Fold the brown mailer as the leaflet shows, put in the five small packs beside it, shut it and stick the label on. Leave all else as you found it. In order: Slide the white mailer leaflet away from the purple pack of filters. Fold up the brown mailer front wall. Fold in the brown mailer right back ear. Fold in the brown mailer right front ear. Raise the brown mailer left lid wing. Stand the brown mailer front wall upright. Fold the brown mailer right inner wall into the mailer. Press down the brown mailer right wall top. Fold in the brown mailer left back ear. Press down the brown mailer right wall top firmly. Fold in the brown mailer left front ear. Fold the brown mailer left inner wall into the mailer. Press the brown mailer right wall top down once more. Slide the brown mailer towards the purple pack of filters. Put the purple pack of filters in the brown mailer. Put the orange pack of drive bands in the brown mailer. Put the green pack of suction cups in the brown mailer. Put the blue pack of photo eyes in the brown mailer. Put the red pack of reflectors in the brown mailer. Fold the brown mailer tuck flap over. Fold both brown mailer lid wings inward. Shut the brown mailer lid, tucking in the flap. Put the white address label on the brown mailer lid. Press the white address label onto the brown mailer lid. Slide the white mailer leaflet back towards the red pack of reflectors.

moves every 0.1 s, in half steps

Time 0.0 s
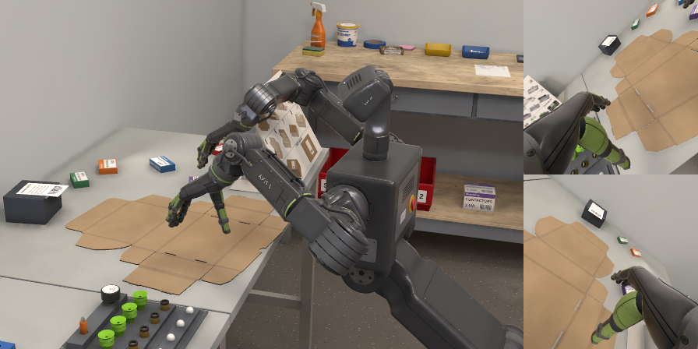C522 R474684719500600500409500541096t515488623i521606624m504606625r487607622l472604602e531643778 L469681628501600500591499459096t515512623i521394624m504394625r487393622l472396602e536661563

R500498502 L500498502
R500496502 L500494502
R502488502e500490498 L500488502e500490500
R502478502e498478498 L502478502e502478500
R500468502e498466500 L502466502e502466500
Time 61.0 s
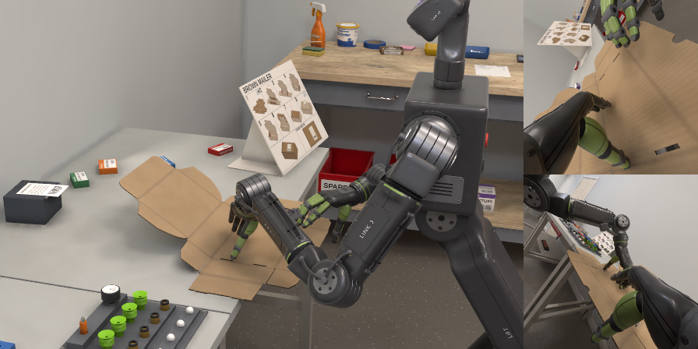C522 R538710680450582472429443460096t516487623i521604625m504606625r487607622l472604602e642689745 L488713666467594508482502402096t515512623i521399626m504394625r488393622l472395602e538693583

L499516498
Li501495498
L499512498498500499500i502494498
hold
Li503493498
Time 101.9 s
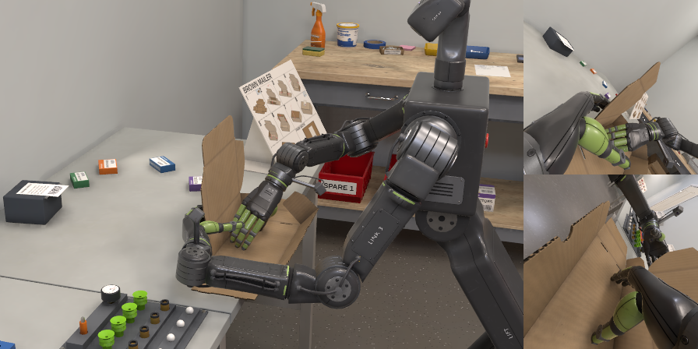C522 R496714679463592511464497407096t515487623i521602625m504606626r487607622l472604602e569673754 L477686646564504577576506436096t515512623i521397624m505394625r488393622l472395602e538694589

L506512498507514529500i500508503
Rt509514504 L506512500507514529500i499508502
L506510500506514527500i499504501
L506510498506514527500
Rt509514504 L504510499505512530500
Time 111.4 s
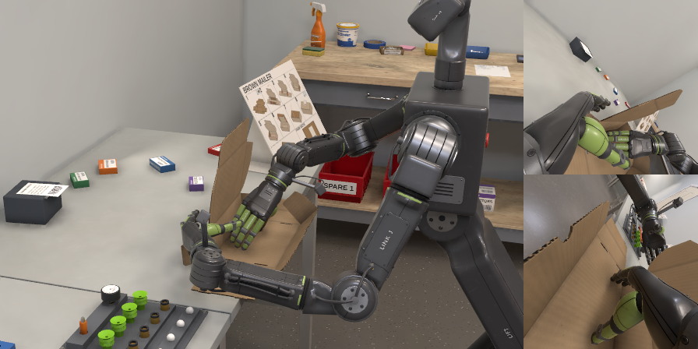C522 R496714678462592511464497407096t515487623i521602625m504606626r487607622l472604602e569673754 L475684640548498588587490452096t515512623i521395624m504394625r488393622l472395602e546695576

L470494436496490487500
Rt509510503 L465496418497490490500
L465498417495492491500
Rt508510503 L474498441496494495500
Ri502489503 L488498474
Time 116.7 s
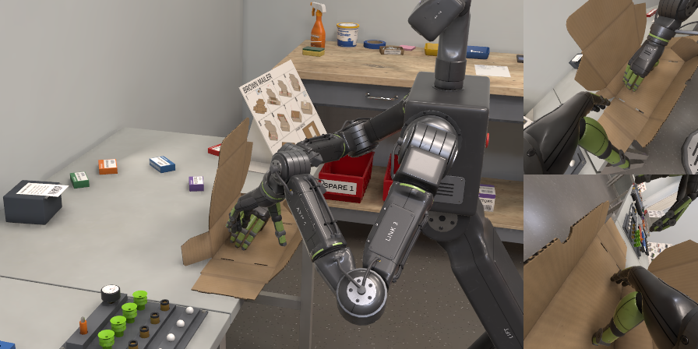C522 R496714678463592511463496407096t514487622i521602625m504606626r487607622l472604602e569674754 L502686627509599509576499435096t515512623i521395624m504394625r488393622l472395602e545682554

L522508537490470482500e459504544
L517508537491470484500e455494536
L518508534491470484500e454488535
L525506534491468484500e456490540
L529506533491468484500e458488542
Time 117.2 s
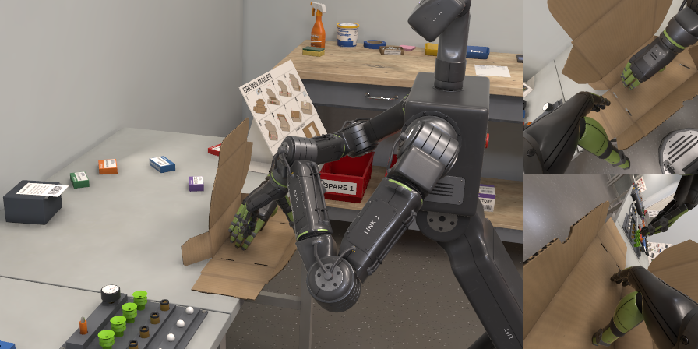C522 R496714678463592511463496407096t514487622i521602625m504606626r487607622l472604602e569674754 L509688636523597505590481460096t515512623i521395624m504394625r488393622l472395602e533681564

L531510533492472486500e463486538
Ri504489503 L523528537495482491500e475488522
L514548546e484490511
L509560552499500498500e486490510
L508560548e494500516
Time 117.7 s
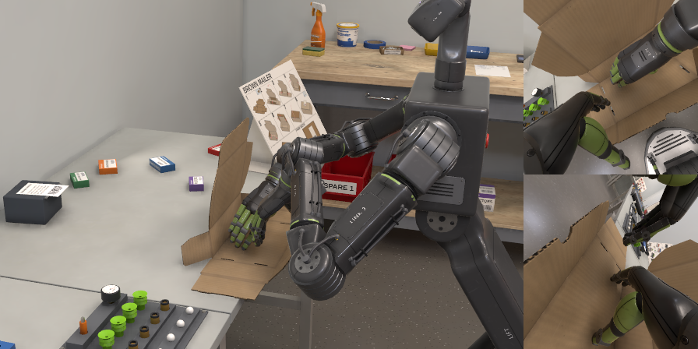C522 R496714678463592511463496407096t514487622i521602626m504606626r487607622l472604602e569674754 L515697647529595504593473474096t515512623i521395624m504394625r488393622l472395602e527678571

L504554534e507512510
Ri503490502 L495546518
L484534511
Ri503491502 L478522509
L483522507
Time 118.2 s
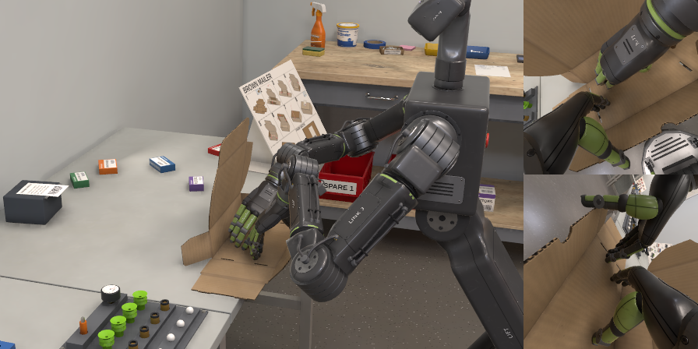C522 R496714678463592511463496407096t514487622i521602625m504606626r487607622l472604602e569674754 L513709653530595504592472474096t515513623i521395624m504394625r488393622l472395602e528681572

Ri503490502 L490526503
L496526499t501494502
Lt501491504m501496501
Ri504489503 Lt501488505
Lt501486505m501494501
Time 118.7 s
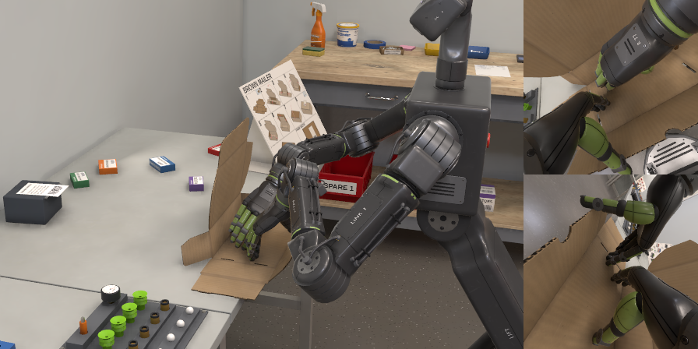C522 R496714678462592512463497407096t513487622i520602625m504606626r487607622l472604602e569674754 L512710654527596505593475474096t515522619i521395624m504397624r488393622l472395602e529681572

Lt501483506
L498524499t501482506m501493501
Ri504490502 L498526501t501480507m501492502
L496528501t501478507
Lt501476507m501491501
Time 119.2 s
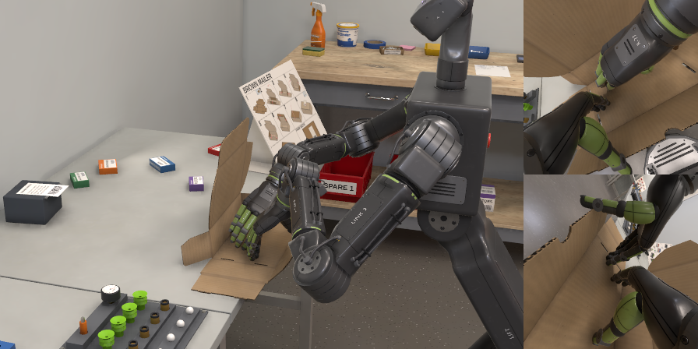C522 R496714678462592512463496407096t513487622i520602625m504606626r487607622l472604602e569674753 L512710654526596505593476474096t515521619i521395624m503397626r488393622l472395602e529681572

Lt501474508m502490500
L496530499498500492500t501473508m502489500
Lt501472508
Ri505489503 Lt502470508m502489500
Lt499498501
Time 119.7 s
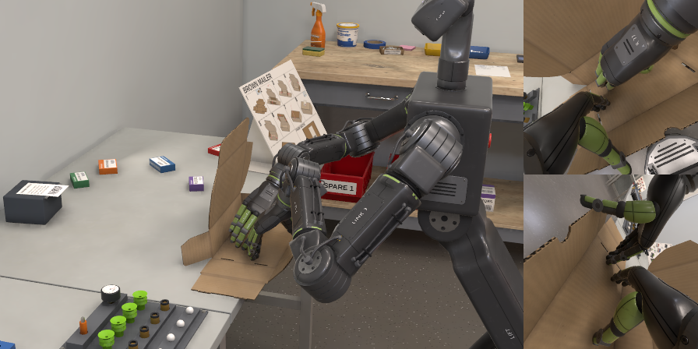C522 R496714678462592512463496407096t513487622i520602625m504606626r487607622l472604602e569674753 L513709653526596505593476474096t515520620i521395624m504396626r488393622l472395602e529681572

Lt499496502
Ri505489502 Lm502489499
Ri505490502 Lt500494503
Lt500494503
Lt499494503
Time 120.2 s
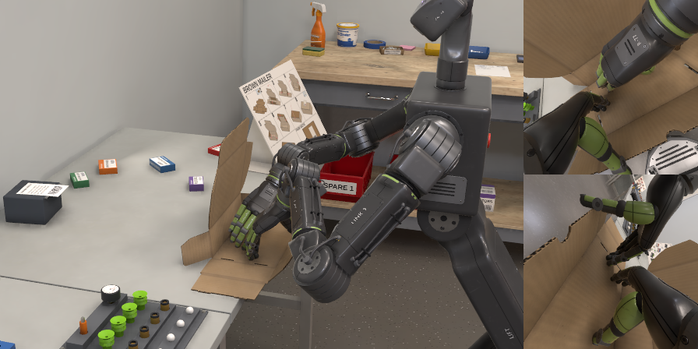C522 R496714679462592512463496407096t513487622i521602625m504606626r487607622l472604602e569674753 L512710654525597505594478474096t514524618i521395624m504400626r488393622l472395602e529681572

Lt499495503
hold
hold
hold
hold
hold
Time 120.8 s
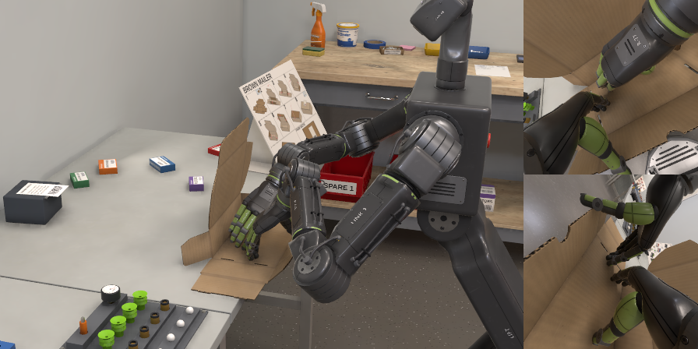C522 R496714679462592512463496407096t513487622i521602625m504606626r487607622l472604602e569674753 L512710654524597505594478474096t514525617i521395624m504400626r488393622l472395602e529681572

L498526499496504478500
L496522499493504469500
L496522499493504471500
L498524499495504475500t499497502
L501524498495502476500
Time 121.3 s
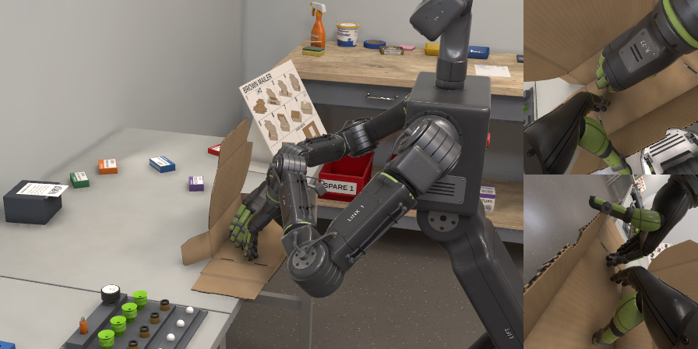C522 R496714679462592512463496407096t513487622i521602625m504606626r487607622l472604602e569674753 L510708654536593502590466474096t515522619i521395624m504401626r488393622l472395602e526680574

L502524499496502478500
L502524499496502478500t499498501
L502524499496502478500
L504524499496502478500
L504524499496502480500
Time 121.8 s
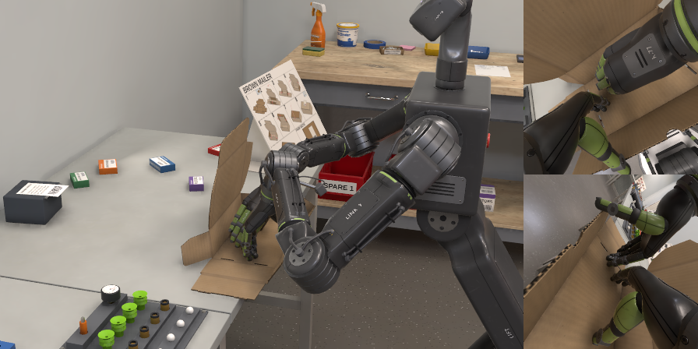C522 R496714679462592512463496407096t513487622i521602625m504606626r487607622l472604602e569674754 L510708654542591500588459474096t513520620i521395624m505401627r488393622l472395602e524679577

Lm501490500
hold
hold
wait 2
R496502501500500500500 L496502501500500500500t500498501m500492500
hold
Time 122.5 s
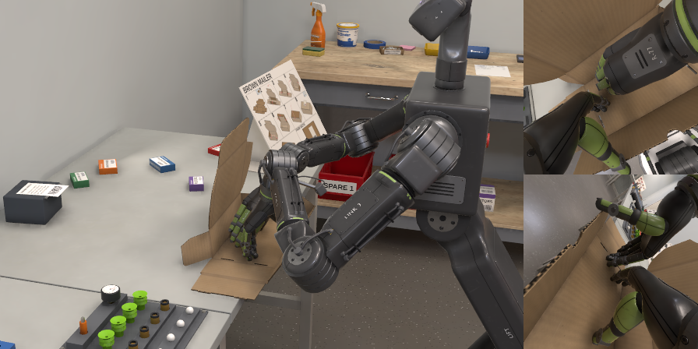C522 R496714678462592512462496407096t515489622i523600626m504606626r487607622l472604602e569674754 L509707654541591499588460475096t513520620i521395624m505400627r488393622l472395602e524679577

Ri502491502 Lm500495500
Ri501493501 Lt500497501m500497500
hold
Ri500494501
Ri500493502 L510504497500500494500
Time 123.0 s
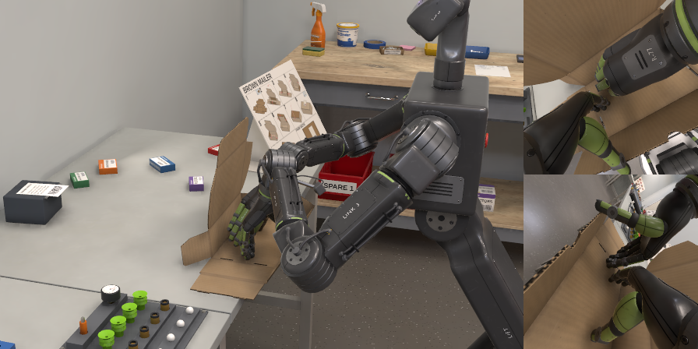C522 R495713678462592511463496407096t517489622i524597626m504606626r487607622l472604602e569674754 L509707654541591500588460474096t513520620i521395624m505397627r488393622l472395602e524679577

Ri499493502 L515504495499500490500
Rt501502500i499494501 L515506495
Ri499496500 L512506497m500499500
Ri498497500 Lm500499500
Ri498498500 L508508498500500494500m500498500
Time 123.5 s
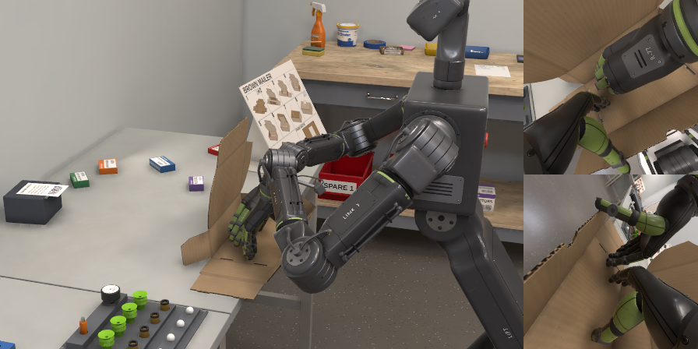C522 R495714678462592511463496407096t516490622i523597627m504606626r487607622l472604602e569674754 L510707654543590500587458475096t513518621i521395624m505392626r488393622l472395602e524679577

Ri498497501 Lm500497500
Lm500496500
R500498500500500500500i499498500 L500498500500500500500
Ri499500500
Ri499501500 Lm500496499
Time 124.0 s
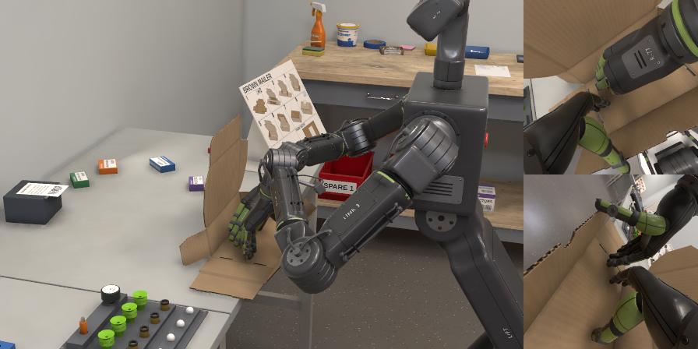C522 R495713678462592511463496407095t516490622i520595627m504606626r487607622l472604602e568673753 L510706654542591501588459474096t513517621i521395624m505390626r488393622l472395602e524679577

Lm500496499
Ri501506499 Lm500495499
Ri501508498 Lm500494499
Ri501508498 L506504498
L508506498499500496500m500494499
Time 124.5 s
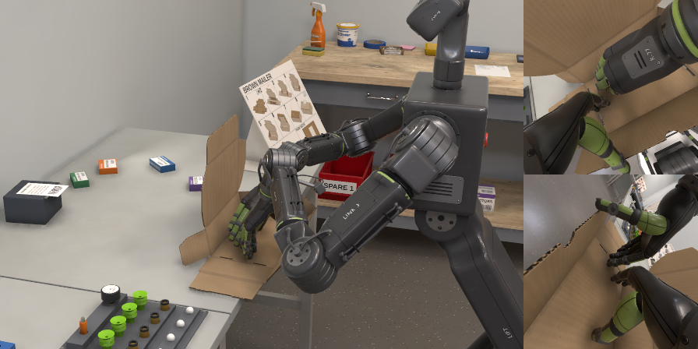C522 R495713678462592512463497407096t516491622i521604625m504606626r487607622l472604602e568673753 L510706654542591501588459474096t513517621i521395624m505389625r488393622l472395602e524679576

L508508498m501494499
Lm500494499
L506508498498502494500
hold
hold
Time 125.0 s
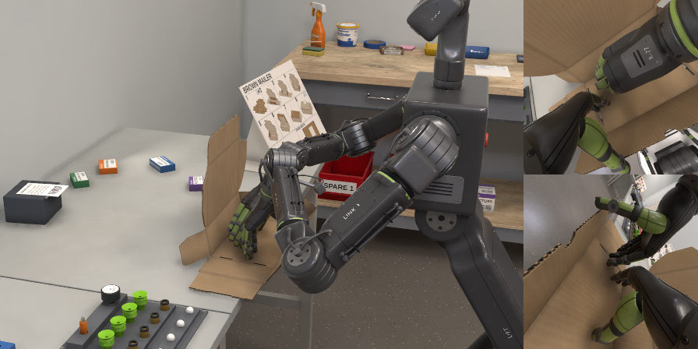C522 R495713678462592512463497407096t516491622i521604625m504606626r487607622l472604602e568673753 L510706654543591500587459474096t513517621i521395624m505388625r488393622l472395602e524679577

hold
hold
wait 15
Rt501501501
hold
hold
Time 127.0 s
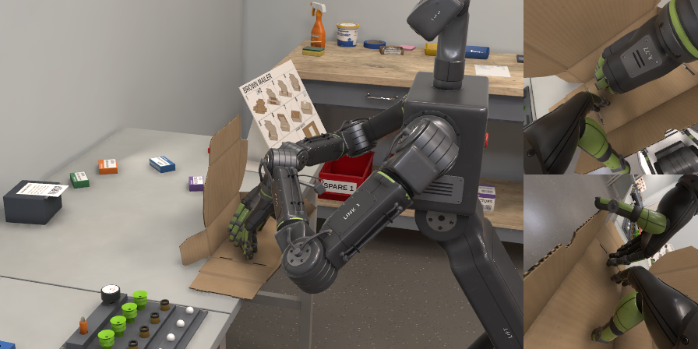C522 R495713678462592512463497407096t516491623i521604625m504606626r487607622l472604602e568673753 L510706654542591500588459474096t513517621i521395624m505388625r488393622l472395602e524679577

Rt501501500
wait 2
R502504501
R502508501
R502512501
R501514502
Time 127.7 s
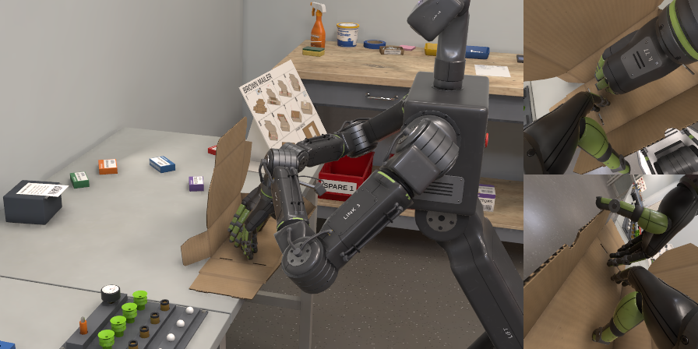C522 R496714678462592512463497407096t515490622i521604625m504606626r487607622l472604602e568674753 L510706654543590500587459474096t513517621i521395624m505387625r488393622l472395602e524679577

R501516502 Lm500495499
R499518504 Lm500494499
R499518504t504502501
Ri501502499 Lm500494499
Rt505502501i501503499
